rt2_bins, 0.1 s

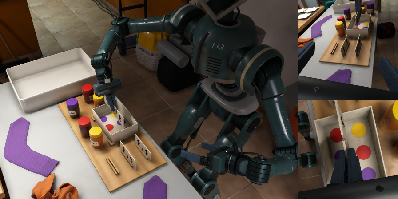R 474 -145 120, 0 45 -89, 100 0 0, 2. L 392 295 236, 32 -90 -29, -89 -18 -41, 110. Base. Camera 852 754 993, -40 -64 -65, -85 53 0

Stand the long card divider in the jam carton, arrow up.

0 127 129 125 128 128 128 255 128 128 128 128 128 128 0 128 128 128
